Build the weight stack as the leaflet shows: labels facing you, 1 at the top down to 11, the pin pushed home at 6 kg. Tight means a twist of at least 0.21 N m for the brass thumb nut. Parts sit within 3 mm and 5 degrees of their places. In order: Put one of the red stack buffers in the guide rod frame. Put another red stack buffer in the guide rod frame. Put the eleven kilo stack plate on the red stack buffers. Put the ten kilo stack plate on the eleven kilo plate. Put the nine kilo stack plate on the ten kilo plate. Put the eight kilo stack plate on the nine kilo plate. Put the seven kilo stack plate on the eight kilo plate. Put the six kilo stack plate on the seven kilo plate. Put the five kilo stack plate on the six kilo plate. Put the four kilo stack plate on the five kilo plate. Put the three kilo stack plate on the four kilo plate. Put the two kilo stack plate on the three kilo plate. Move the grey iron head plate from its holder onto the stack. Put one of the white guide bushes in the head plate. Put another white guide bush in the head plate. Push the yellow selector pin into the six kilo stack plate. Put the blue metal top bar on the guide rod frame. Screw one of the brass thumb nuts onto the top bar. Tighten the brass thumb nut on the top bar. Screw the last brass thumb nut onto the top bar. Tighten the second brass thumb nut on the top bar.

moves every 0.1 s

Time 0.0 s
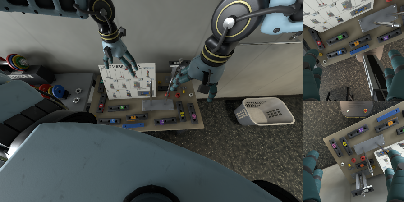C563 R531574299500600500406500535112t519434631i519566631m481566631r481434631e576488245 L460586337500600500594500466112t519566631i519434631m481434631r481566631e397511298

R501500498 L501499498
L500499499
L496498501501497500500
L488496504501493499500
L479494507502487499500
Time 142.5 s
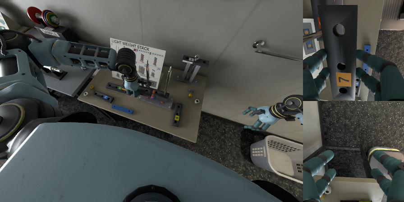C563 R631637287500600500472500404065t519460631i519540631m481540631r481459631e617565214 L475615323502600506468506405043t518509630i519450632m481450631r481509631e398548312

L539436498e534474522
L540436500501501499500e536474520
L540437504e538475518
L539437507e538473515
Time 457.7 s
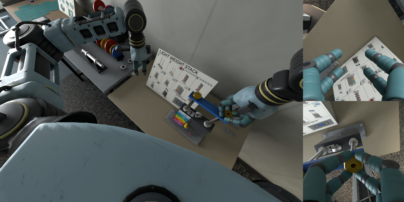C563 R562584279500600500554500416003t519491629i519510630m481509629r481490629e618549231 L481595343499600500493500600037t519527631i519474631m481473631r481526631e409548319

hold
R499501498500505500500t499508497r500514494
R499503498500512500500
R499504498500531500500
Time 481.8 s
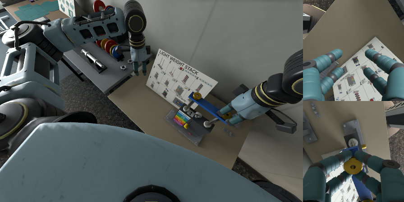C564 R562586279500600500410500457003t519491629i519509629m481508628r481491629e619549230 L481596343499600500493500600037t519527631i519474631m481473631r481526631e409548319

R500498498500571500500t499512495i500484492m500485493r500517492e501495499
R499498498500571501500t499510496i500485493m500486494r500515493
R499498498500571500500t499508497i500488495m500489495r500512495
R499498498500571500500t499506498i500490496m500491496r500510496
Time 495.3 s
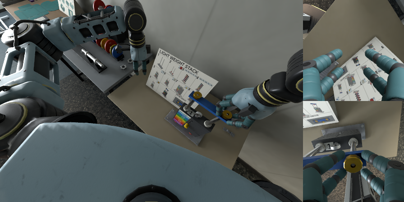C563 R562585279500600500564500423026t519479631i519521631m481521631r481479631e619550231 L481595343499600500493500600037t519527631i519474631m481473631r481526631e409547319

hold
R499500499500501500500t500506500i500495500m500495500r500505500
R499501499500502500500
R499501499500504500500t500506500i500495500m500495500r500505500
R500500499500506500500t500505500i500495500m500495500r500505500
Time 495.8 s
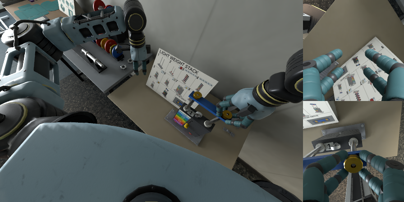C563 R562585279500600500563500422017t519484631i519517631m481517631r481483631e619550231 L481595343499600500493500600037t519527631i519474631m481473631r481526631e409547319

R500499499500509500500t500506498i500492497m500492497r500507497
R500499499500514500500t500513494i500481492m500482492r500518492
R499500499500530500500t500511494i500483492
R499500498500547500500e501496498
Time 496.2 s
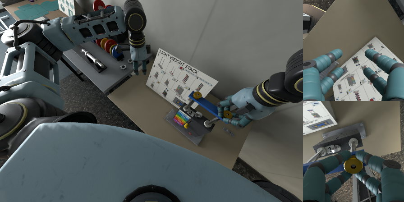C563 R562585279500600500549500413006t519489629i519511629m481510629r481490629e619550231 L481595343499600500493500600037t519527631i519474631m481473631r481526631e409547319

R499499498500560500500t500509496i500485493m500486494r500513494
R499499498500566500500t499511495i500483491m500484492r500516492
R499499499500567500500t499513494i500480489m500481490r500519490
R499498499500568500500t499515492i500478487m500480488r500522487
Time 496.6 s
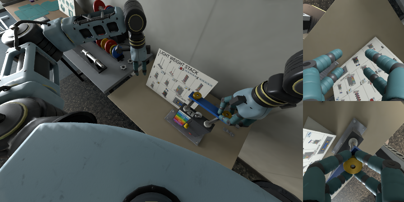C563 R562586279500600500481500402004t519489629i519510629m481508628r481491629e619549230 L481595343499600500493500600037t519527631i519474631m481473631r481526631e409548319

R499498499500567500500i500477487m500479487r500522487
R500498498499568500500t499516492i500477487m500478487r500523487
R500498498499568500500t499515493e500494500
R500498498499568500500
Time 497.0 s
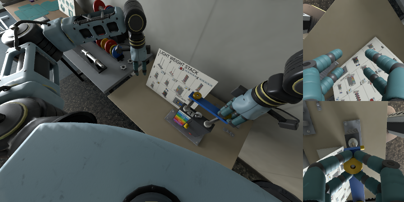C563 R562586279499600500418499443002t520491628i519509628m481508628r481491628e619549230 L481595343499600500493500600037t519527631i519474631m481473631r481526631e409548319

R500498498500567500500
R500498498500567500500t499513494i500479489m500480488r500522488
R499498498500567500500t499512495i500480490m500481489r500520489
R499498498499568500500i500481490m500482490r500519490
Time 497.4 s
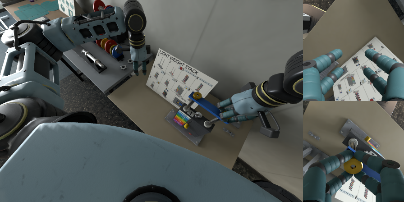C563 R562586279499600500401499515002t520491629i519509629m481508628r481492629e619548230 L481595343499600500493500600037t519527631i519474631m481473631r481526631e409548319

R499498497499568500500t498510496i501482491m500483491r500518491
R499498497500568500500t498509496i501484492m501485492r501516492
R499498497500567500500t498508497i501486493m501486493r501515493e501496499
R499498497500567500500t499507497i501488494m501488494r501513494
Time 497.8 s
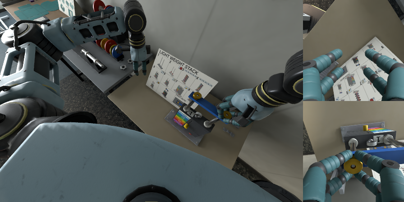C564 R562586279500600500440500580002t519491629i519509629m481508629r481491629e619547230 L481595343499600500493500600037t519527631i519474631m481473631r481526631e409548319

R499498497500567500500t499506498i501489495m501489495r501511495
R499499498500564500500t499505498i501491496m501490496r501510496
R498499498500547500500t499504498i501491496m501491496r501508496
Rt499504499i501492497m501492497r501507497
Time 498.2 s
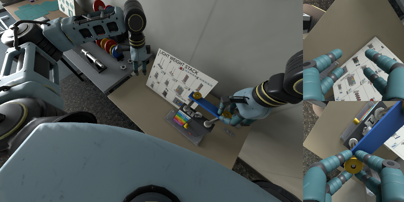C563 R562586279500600500507500600004t519490630i519510629m481509629r481491629e619546230 L481595343499600500493500600037t519527631i519474631m481473631r481526631e409548319

Rt499503499i501493497m501493497r501506497
Ri501494497m501493497r501506497
Rt499502499i501495498m501494497r501505498
Rt499501499i501496498m501495497r501504498
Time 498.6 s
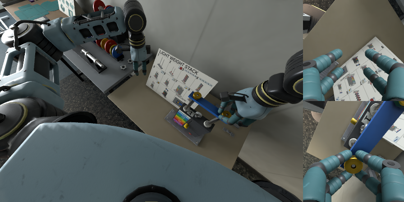C563 R562586279500600500515500599005t519490630i519511630m481510629r481491629e619546230 L481595343499600500493500600037t519527631i519474631m481473631r481526631e409548319

R499499498500512500500t499505498i501490496m501490495r501509496
R499499498500534500500t499510496i501483492m501483491r501516492e500497498
R498499498500542500500i501483492m501482491r501516492 Le502502501
R498499498500533500500t499510496i501482492m501482491r501517492
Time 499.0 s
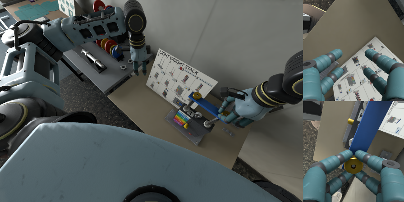C563 R562586279500600500541500591003t519491629i519510629m481509629r481492629e619546229 L481595343499600500493500600037t519527631i519474631m481473631r481526631e409548319

Ri501482491m501482491r501516492
Ri501482491m501482491r501516492
hold
Ri501482491m501482491r501516492
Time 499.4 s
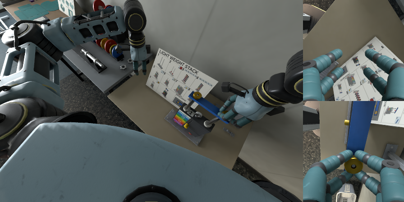C563 R562585279500600500554500584002t519491629i519510630m481509629r481492629e619546230 L481595343499600500493500600037t519527631i519474631m481473631r481526631e409548319

R499498498500503500500i501482491m501482491r501516492
R499498498500522500500i501482491m501482491r501516492e500496499
R499498498500541500500t498509496i501482491m501482491r501516492
R498499498500539500500i501482491m501482491r501516492
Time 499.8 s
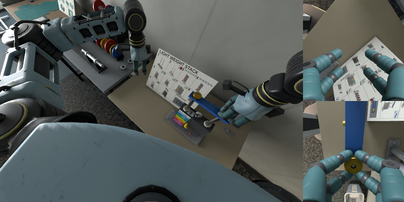C563 R562586279500600500569500572003t519491630i519510630m481509629r481492629e619545229 L481595343499600500493500600037t519527631i519474631m481473631r481526631e409548319

R498499498500525500500i502482491m501482490r502516491
Ri502482491m502482490r502516491
Ri502482491m502482490r502516491
Ri502482491m502482490r502516492
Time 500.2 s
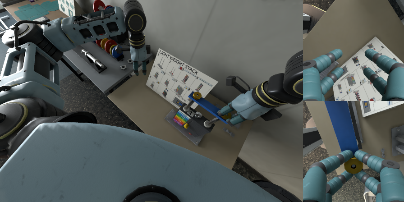C563 R562586279500600500584500555003t519491630i519510630m481509629r481492629e619545229 L481595343499600500493500600037t519527631i519474631m481473631r481526631e409548319

Ri502482491m502482490r502516492
R499498498500512500500i502482491m502482490r502516492
R499498498500534500500i502482491m502482490r502516492
R499499498500542500500i502482491m502482490r502516492
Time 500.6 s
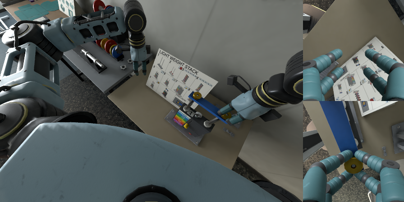C563 R562586279500600500590500544003t519491630i519510630m481509629r481492629e619545229 L481595343499600500493500600037t519527631i519474631m481473631r481526631e409548319

R499499498500532500500i502482491m502482490r502516492
R499499498500516500500i502483491m502482490r502516492
Ri502483492m502482490r502516492
Ri502483492m502482490r502516492
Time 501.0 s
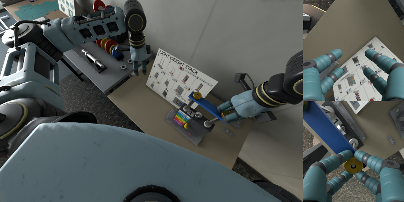C563 R562586279500600500598500517003t519491630i519509629m481509629r481492629e619545229 L481595343499600500493500600037t519527631i519474631m481473631r481526631e409548319

Ri502483492m502482490r502516492
R499498498500504500500i502483492m502481490r502516492
R499499498500523500500i502483492m502481490r502516492
R499499498500541500500i502483492m502481490r502516492e499497501
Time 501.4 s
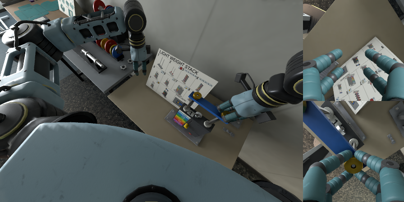C563 R562586279500600500599500511003t519491630i519509630m481509629r481492629e619545229 L481595343499600500493500600037t519527631i519474631m481473631r481526631e409548319

R499499498500540500500i502483492m502481490r502516492
Ri502484492m502481490r502515492
Ri502485492m502481490r502515492
Ri502485492m502481489r502514492
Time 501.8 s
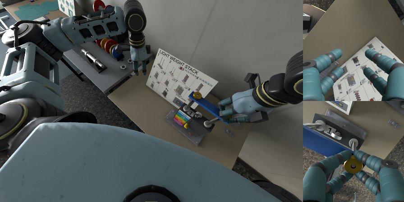C563 R562585279500600500597500477003t519489630i519508630m481509629r481493629e619544229 L481595343499600500493500600037t519527631i519474631m481473631r481526631e409548319

Ri502485492m502481489r502514492
Ri502485492m502481489r502514492
Rt499506498i501492497m501490496r501507497
Rt500499500i500499500m500499500r500500501
Rt500498500i500502500m500502500r500498500
Rt500496500i500504500m500504500r500496500
Rt500490500i500512500m500510500r500488500
Rt500485500i500518500m500516500r500481501
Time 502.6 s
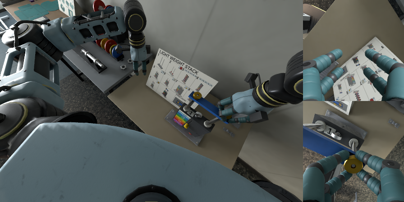C563 R562585279500600500597500476012t519484631i519512630m481514630r481489629e619544229 L481595343499600500493500600037t519527631i519474631m481473631r481526631e409548319

R499499498t500488500i500520500m500515501r500479501
Rt500495501i500511501m500508501r500488501
Ri500502501m500502501r500497501
Rt500501500
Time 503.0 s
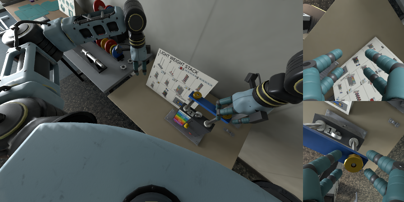C563 R562585279500600500597500476039t519474631i519529631m481527631r481472631e619544229 L481595343499600500493500600037t519527631i519474631m481473631r481526631e409548320

hold
hold
R499489499r500501500
R500479499
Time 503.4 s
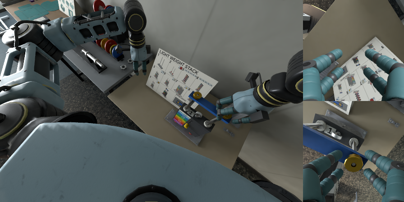C563 R562584279500600500597500476036t519474631i519526631m481526631r481473631e619544229 L481595343499600500493500600037t519527631i519474631m481473631r481526631e409548319

R500472500
R503472502
R510480511501500500500
R519491521
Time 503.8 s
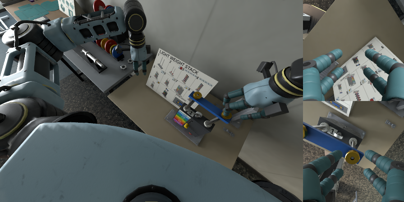C563 R564576281500600501597501476036t519474631i519526631m481526631r481474631e619541231 L481595343499600500493500600037t519527631i519474631m481473631r481526631e409548319

R529504533502500500500
R538514542502500500500
R543521547503500500500e500507503
R545525548
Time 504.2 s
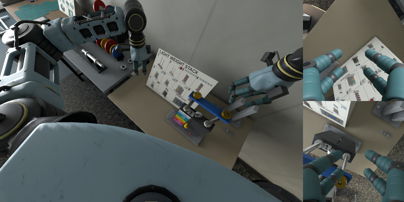C563 R576580295498600502597502476036t519474631i519526631m481526631r481474631e619543232 L481595343499600500493500600037t519527631i519474631m481473631r481526631e409548319

R545527548
R545529547
R545531546500500499500
R544531544499500498500
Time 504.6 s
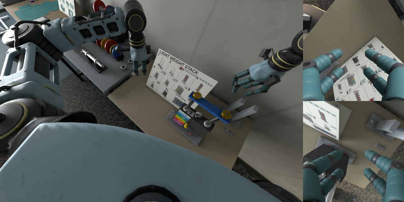C563 R591590311498600502597502476036t519474631i519526631m481526631r481474631e617546237 L481595343499600500493500600037t519527631i519474631m481473631r481526631e409548319

R538528537
R530522529499500498500
R518514517
hold
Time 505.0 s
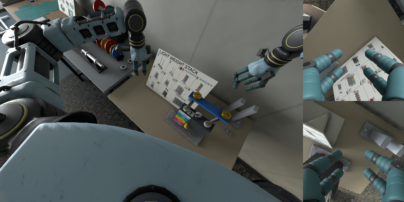C563 R600596320499600500597501476036t519474631i519526631m481526631r481474631e615549244 L481595343499600500493500600037t519527631i519474631m481473631r481526631e409548319

hold
hold
R500500499500500499500
hold
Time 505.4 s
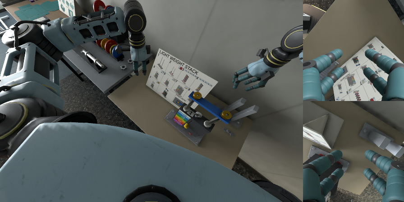C563 R601597320500600500597500476036t519474631i519526631m481526631r481474631e615549244 L481595343499600500493500600037t519527631i519474631m481473631r481526631e409548319

hold
hold
R499499499
hold
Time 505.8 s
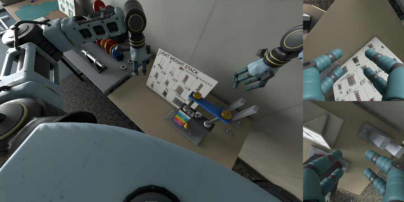C563 R601597320500600500597500476036t519474631i519526631m481526631r481474631e614549245 L481595343499600500493500600037t519527631i519474631m481473631r481526631e409548319

hold
hold
hold
hold
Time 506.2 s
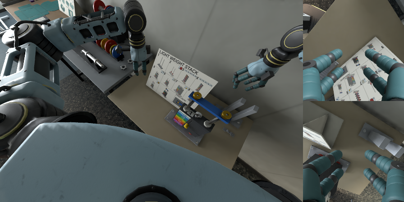C563 R601597320500600500597500476036t519474631i519526631m481526631r481474631e614549245 L481595343499600500493500600037t519527631i519474631m481473631r481526631e409548319

done
